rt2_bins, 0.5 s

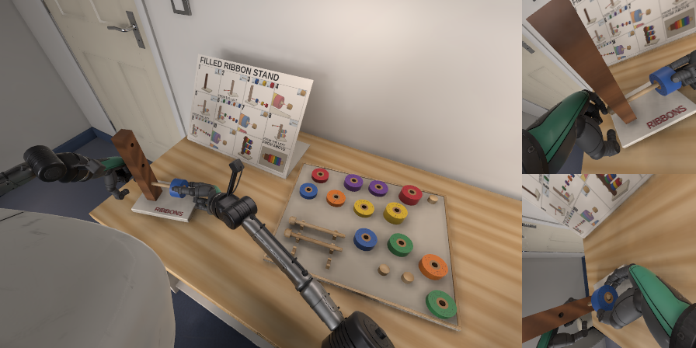R 576 170 75, 4 100 1, 71 -2 -70, 44, tips 15 17 124, 23 76 126, 6 77 125, -10 43 55, -22 42 51. L 560 318 68, 0 -17 -98, -100 4 -1, 18, tips 16 -24 106, 17 -71 108, 6 -43 74, -10 -40 66, -21 -39 59. Base. Camera 178 -152 601, 67 17 -72, 20 -98 -4

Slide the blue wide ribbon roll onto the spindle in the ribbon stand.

0 129 134 128 128 128 127 176 127 121 130 129 131 128 128 131 129 128 128 128 128 128 128 128 128 128 128 128 128 207 128 128 128 128 129 128 128 128 128 128 128 128 128 128 128 128 128 128
